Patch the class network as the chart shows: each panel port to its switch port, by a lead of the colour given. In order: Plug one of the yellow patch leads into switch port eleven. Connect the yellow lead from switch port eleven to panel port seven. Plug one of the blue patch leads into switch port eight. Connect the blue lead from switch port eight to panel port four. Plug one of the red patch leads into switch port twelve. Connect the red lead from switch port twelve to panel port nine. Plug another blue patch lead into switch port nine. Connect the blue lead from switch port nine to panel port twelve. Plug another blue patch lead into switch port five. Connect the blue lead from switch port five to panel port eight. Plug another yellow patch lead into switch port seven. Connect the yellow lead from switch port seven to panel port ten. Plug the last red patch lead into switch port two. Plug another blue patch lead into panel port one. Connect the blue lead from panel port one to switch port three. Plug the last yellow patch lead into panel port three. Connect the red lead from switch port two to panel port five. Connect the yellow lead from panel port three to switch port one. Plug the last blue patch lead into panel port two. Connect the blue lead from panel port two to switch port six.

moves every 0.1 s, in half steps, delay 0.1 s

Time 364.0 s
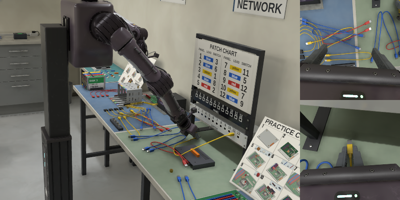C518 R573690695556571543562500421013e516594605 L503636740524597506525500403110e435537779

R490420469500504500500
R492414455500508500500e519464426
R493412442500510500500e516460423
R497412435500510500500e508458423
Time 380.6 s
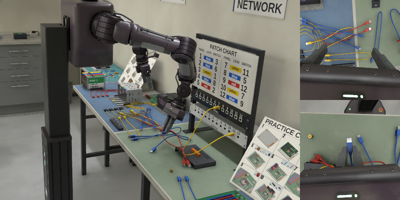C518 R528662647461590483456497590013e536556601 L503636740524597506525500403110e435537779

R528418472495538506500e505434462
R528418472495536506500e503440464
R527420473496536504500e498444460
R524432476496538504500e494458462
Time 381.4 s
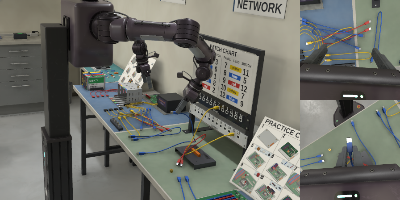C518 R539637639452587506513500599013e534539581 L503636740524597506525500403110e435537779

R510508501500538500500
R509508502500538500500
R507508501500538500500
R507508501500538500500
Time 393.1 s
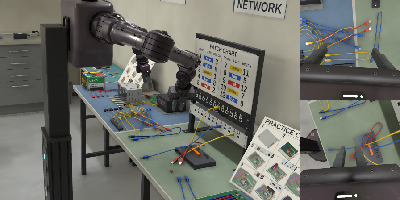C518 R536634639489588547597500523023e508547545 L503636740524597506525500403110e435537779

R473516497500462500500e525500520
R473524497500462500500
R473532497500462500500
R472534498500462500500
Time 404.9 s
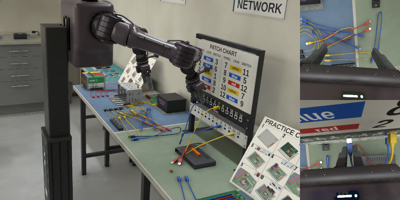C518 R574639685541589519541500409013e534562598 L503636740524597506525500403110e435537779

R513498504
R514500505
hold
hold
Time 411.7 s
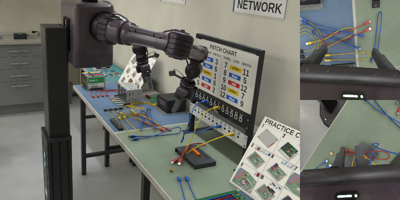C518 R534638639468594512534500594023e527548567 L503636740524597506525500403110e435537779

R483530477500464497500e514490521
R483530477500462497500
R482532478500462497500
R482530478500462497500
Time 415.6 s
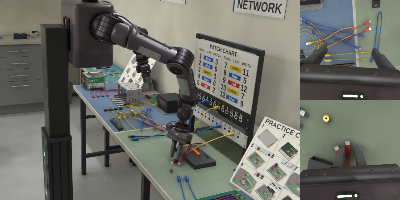C518 R538693629482597482428500570023e532569596 L503636740524597506525500403110e435537779

R504514501
R500506500
hold
hold
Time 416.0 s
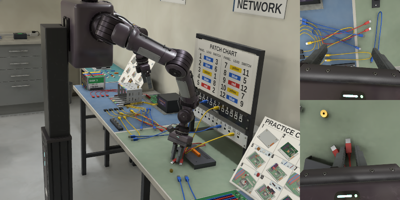C518 R539695630482597482428500569023e531571598 L503636740524597506525500403110e435537779

hold
R499498499501500499477
hold
hold
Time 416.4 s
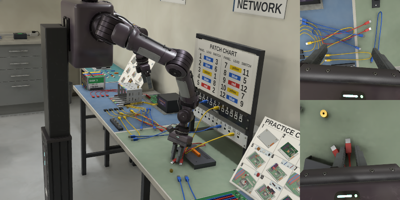C518 R539695630483597483428500569023e531571597 L503636740524597506525500403110e435537779

hold
hold
hold
hold
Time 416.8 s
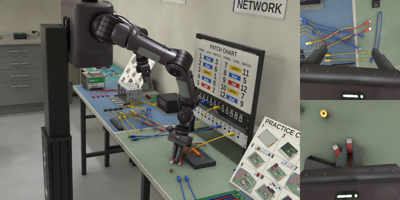C518 R539695630483597483428500569013e531571597 L503636740524597506525500403110e435537779

hold
R493476496
R485452492
R484444488499506501500
R487448485499512501500
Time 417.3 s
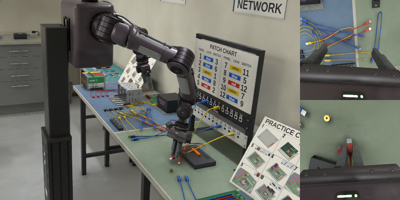C518 R537687628482597483429500571013e532566592 L503636740524597506525500403110e435537779

R496460480497522503500
R503474476496530504500
R507482474497536503500
R507486471497538503500
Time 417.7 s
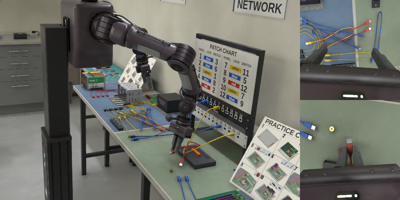C518 R537680624477596485446500584013e532563584 L503636740524597506525500403110e435537779

R506486473497536506500
R506484473497536506500
R506484473499536504500e493490478
R506484473499536504500
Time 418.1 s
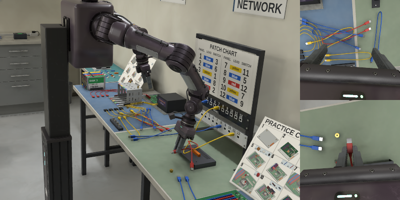C518 R539677618470595491472500596013e530561578 L503636740524597506525500403110e435537779

R507484474499536504500
R506484473499536504500
R506484473500536506500
R504486474500538506500
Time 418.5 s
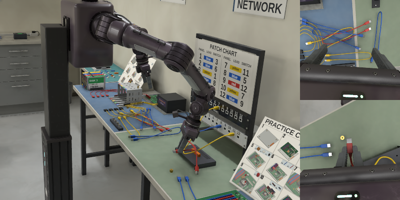C518 R541674612465594500500500600013e527560571 L503636740524597506525500403110e435537779

R504484474502538504500
R506484473502536504500
R507484474502536504500
R506484473502536504500
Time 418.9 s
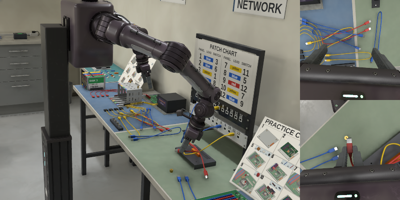C518 R543671606463592511528500596013e523558564 L503636740524597506525500403110e435537779

R504484474502536504500
R504484474502536504500
R506484476502536504500
R506484476502536504500
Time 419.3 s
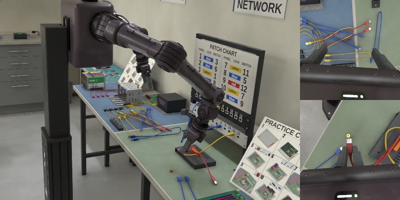C518 R545668600465591523554500584013e518556557 L503636740524597506525500403110e435537779

R506484473503538503500
R504484474504538504500
R504484474504536504500
R504484474503536503500
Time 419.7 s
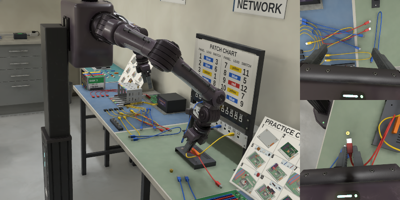C518 R547664594470589534576500565013e512554550 L503636740524597506525500403110e435537779

R504484474503536503500
R506484478504536501500
R511486488503538500500
R517488499503538500500
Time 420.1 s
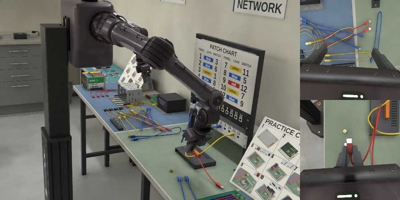C518 R549662590480588544591500541013e506551544 L503636740524597506525500403110e435537779

R525488512503536500500
R528490520500536500500
R531490523500536500500
R529490521500538500500
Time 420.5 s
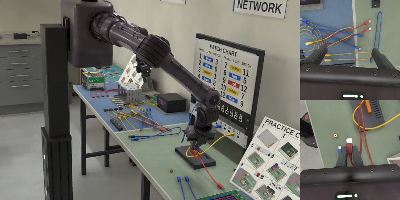C518 R555660593493587549599501514013e503550542 L504636740523597506525500403110e435537779

R529490521501538499500
R529490521501536499500
R529490521500536500500
R529488524500538500500
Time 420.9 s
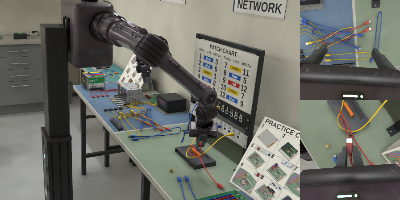C518 R563658598507587549599501485013e502549541 L503636740524597506525500403110e435537779

R529490524501538499500
R528490523501536499500
R528490523500536500500
R529490521499536499500
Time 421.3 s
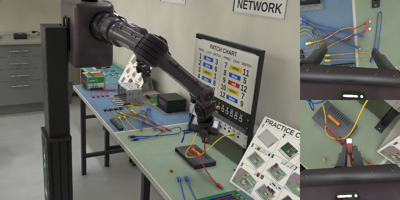C518 R570656603521587546591501458013e502549542 L503636740524597506525500403110e435537779

R531490523500536497500
R529490524501538499500
R528490523500538500500e518508513
R528490523500536500500e521508516
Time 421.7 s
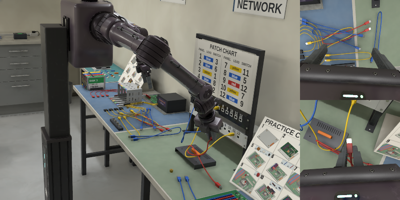C518 R577654608533586538575500434013e505551543 L504636740524597506525500403110e435537779

R531490523499536499500e522512517
R529490524499536499500e525514520
R529490524501536499500
R531494523501534499500
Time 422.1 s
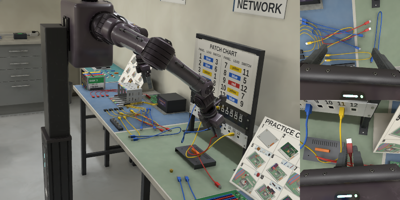C518 R584653613543586527553500415013e509553547 L504636740523597506525500403110e435537779

R535510521499526499500
R539522522499516499500
R539530519500508500500
R539530519
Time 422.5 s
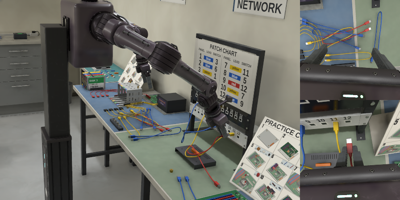C518 R593657618547586521541500409013e516559555 L504636740524597506525500403110e435537779

R533520517
R526508513
R516500509
R510498507
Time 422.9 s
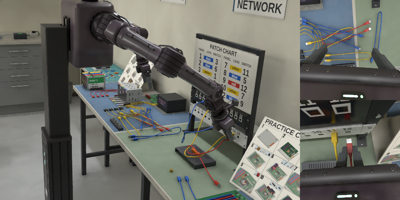C518 R600661621546586521541500409013e519562561 L504636740524597506525500403110e435537779

hold
hold
hold
hold
hold
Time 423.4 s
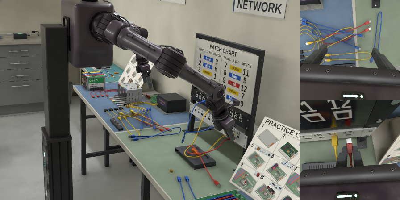C518 R600661621547586521541500409013e520563561 L503636740524597506525500403110e435537779

hold
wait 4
R502496504499500501500
R506496505
R509496505499500501500
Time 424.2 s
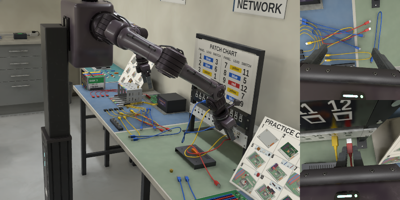C518 R601660622546586521541500409013e520563562 L503636740524597506525500403110e435537779

R509498505
R510498507
R510496507
R515498508
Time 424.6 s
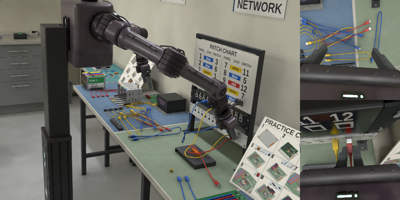C518 R603660623545587520541500409013e522564564 L503636740524597506525500403110e435537779

R516498506
R513498506
hold
hold
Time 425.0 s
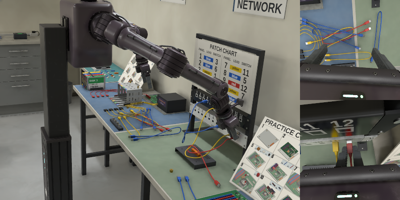C518 R604660623544587520541500409013e522564566 L503636740524597506525500403110e435537779

hold
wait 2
R517496508
R525494512503500494500
R532492516504502493500
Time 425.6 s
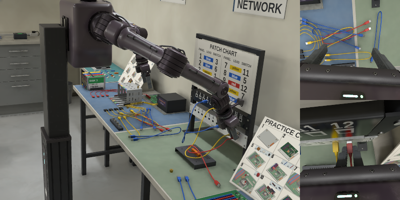C518 R604660623544588520541500409013e523564567 L503636740524597506525500403110e436537779

R536490517504502490500
R530490514
hold
R520492508504502493500
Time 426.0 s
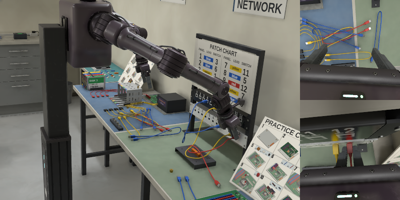C518 R605660624544587519541499409013e524565568 L503636740524597506525500403110e436537779

R512494505504502496500
R504496501
R499498501501500496500
R499498501
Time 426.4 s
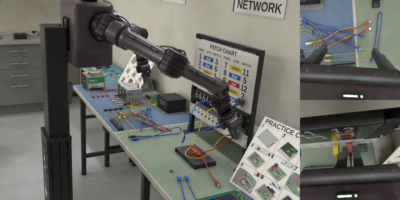C518 R605660624545587520541500409013e523564566 L504636740523597506525500403110e436537779

R499498501501500499500e504494504
hold
hold
R499498501500500500510
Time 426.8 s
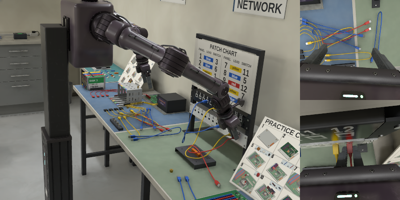C518 R605660624545587520541500409013e523563566 L503636740524597506525500403110e435537779

hold
hold
hold
R494496497
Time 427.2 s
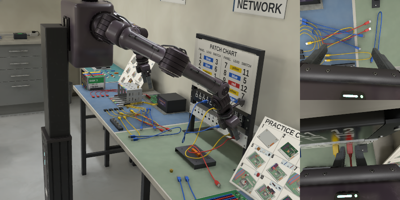C518 R605660624545587520541500409023e523563566 L504636740523597506525500403110e435537779

R483484492
R470470489
R455460481
R444454476
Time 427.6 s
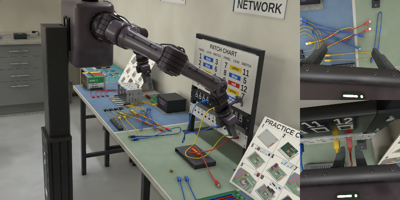C518 R600655621545587520540500409023e519560559 L504636740524597506525500403110e435537779

R431450472
R425446469
R426444468
R432444471
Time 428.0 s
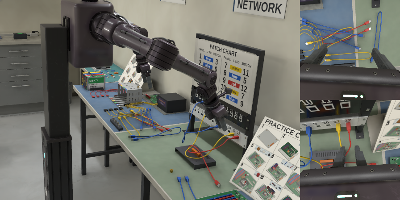C518 R584643614545587520540500409023e509551546 L503636740524597506525500403110e435537779

R447456478
R465470487
R483484495
hold
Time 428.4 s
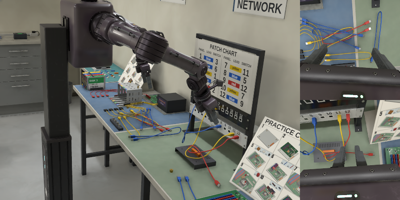C518 R576636611545587520540500409023e502546541 L503636740524597506525500403110e435537779

hold
hold
hold
B500496497
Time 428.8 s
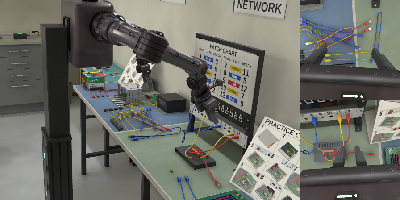C518 R576636611545587520541500409023e502546541 L504636740523597506525500403110e435537779

B501489492
B502481486
B502473480
B502465474
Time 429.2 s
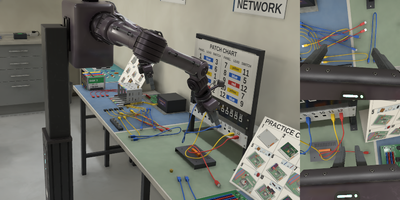C518 R578636599546587518537500407023e501546531 L510636731524597505521499402110e444537772

B502459469
B502454465
B502450462
B502446460
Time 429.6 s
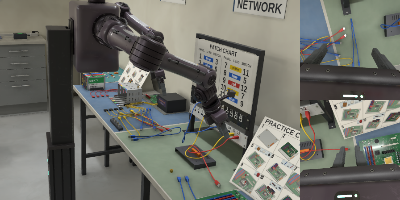C518 R581636564547587513527500404023e497546505 L528636702524597502511500401110e466537751

B502444458
B502443457
B502442456
B502442456
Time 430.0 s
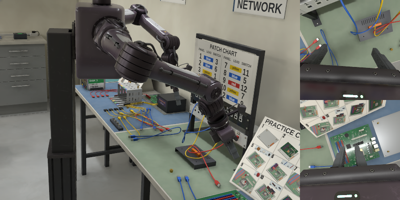C518 R579636520549587507514500401023e488546474 L545636664524597499497500400110e490537721

B502445458
B502448461
B502452464
B502457467
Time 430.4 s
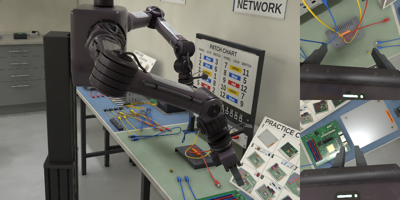C518 R572636480549587501501500400023e476546446 L556636627524597497485500401110e509537691

B502463472
B502469477
B502476482
B501484488
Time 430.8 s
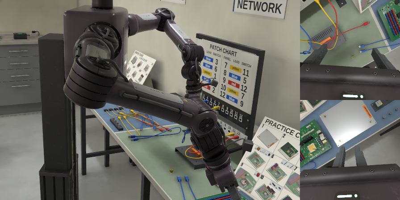C518 R566636457549587497494500400023e468546430 L561636605524597495478500402110e518537672

B501493494
hold
hold
hold
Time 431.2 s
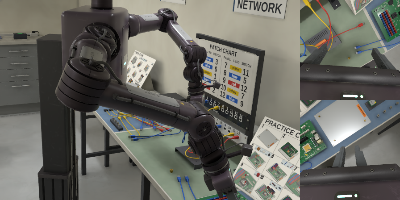C518 R565636455549587497493500400023e467546428 L561636603524597494477500403110e519537670

hold
hold
hold
hold
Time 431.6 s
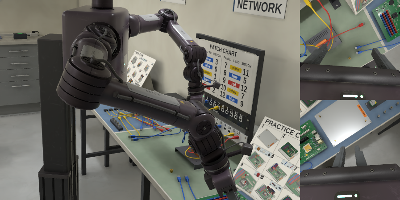C518 R565636454549587497493500400023e467546428 L561636602524597494477500403110e520537669

hold
hold
R487500532500496500500 L507510493500512497460
R477502560500492500500 L516522479498524493460
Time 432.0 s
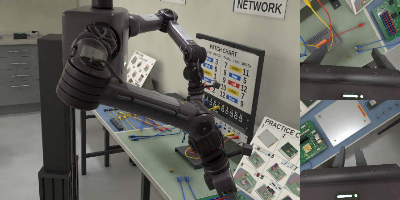C518 R564636457549587497494500400023e467546428 L562637601524597493473500404110e520537669

R472506578500490503500 L521530474498532493460
R470506586500488503500 L526532472495536493500
R469506591499486501500 L527534470495536493460
R467506592499486501500 L525534469494536492460
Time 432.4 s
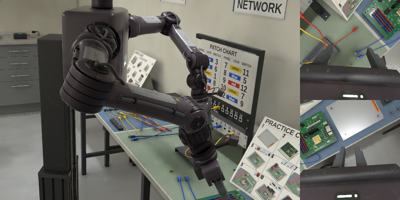C518 R558638475548588501503500400023e470549428 L568645595526595484449500414070e523541666

R467506592500488503500 L525532469494538492460e516514482
R466506591500488503500 L525532469494538492460e519512476
R467504589500486503500 L524532471494536492460e520514472
R467506589500486503500 L521534474494536495467
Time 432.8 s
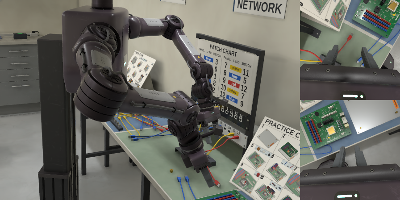C518 R550639495546589506513500401023e477554430 L574652588525593473427500432042e527544661

R467506589500488503500 L518536481494538495500
R469506591500488503500e562534527 L511538488493538493500e505538491
R467506592499486501500e567536534 L507540493491536495500e502540491
R467506592499486501500e569542544 L505542494493536496500
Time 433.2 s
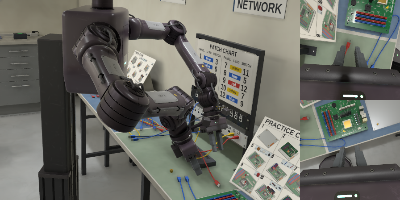C518 R544641515543589510523500403023e490562436 L577661584519590461410500456023e528551658

R467506589500488503500e567544551 L507542493493536496500
R469506588500488503500e568544559 L505544491491532498500
R467506586499488501500e568544568 L502552491494522497500
R468506582499488501500e560540571 L501558493499512499500
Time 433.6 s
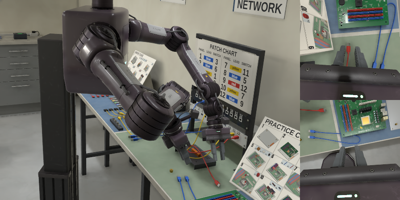C518 R537643534541590514532500405023e505572449 L579672582510588453402500478023e531557652

R475504563499490501500e544528559 L500550494499506499500
R483502542e529520540 L498534496
R490500520501498501500e514508521 L497518497
Re502500504
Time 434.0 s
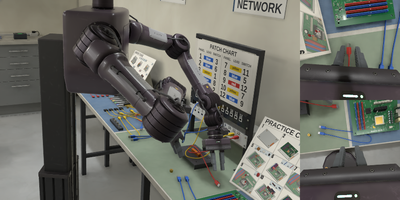C518 R533644545539591515537500407023e511577459 L579681581509587452402500481023e532563647

hold
R499498499
hold
hold
L497504503504498490500
